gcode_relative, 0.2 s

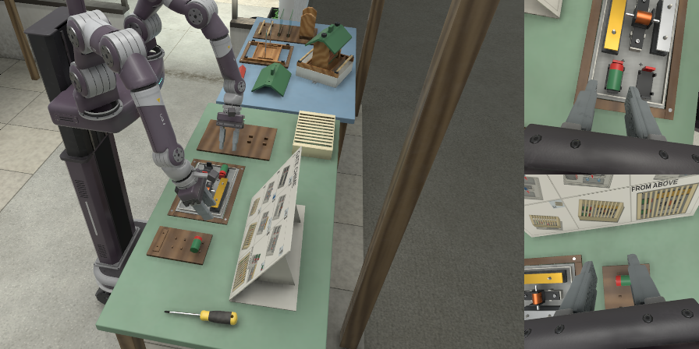R 444 -376 178, 42 9 -90, 10 -99 -5, 41. L 409 10 110, 1 -52 -85, -100 0 -1, 38. Base. Camera 701 -1195 1074, -10 74 -66, 98 17 5

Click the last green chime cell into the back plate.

T1 G91 G1 X-8.8 Y14.7 Z-12.3 A0.9 B1.2 C-20.3 S41.3
T2 G91 G1 X9.0 Y33.9 Z3.5 A3.7 B0.1 C0.5 S37.5
